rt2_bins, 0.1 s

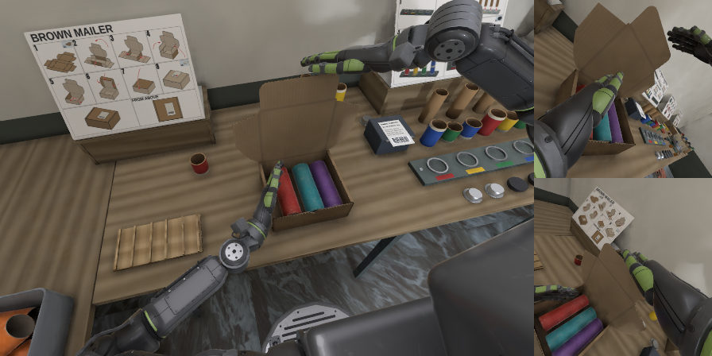R 510 -63 340, 10 26 -96, 84 50 22, 30, tips 55 104 75, 27 143 97, 4 153 102, -18 145 98, -39 123 85. L 401 31 152, 7 -100 0, -100 -7 -1, 29, tips 55 -104 74, 27 -143 97, 5 -153 102, -18 -144 98, -40 -123 85. Base. Camera 82 173 686, 58 -10 -81, -21 -98 -3

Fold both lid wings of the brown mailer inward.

0 130 134 124 128 128 128 176 128 128 128 128 128 128 128 128 128 128 128 128 128 128 128 128 128 122 128 128 128 178 128 128 128 128 128 128 128 128 128 128 128 128 128 128 128 128 128 128
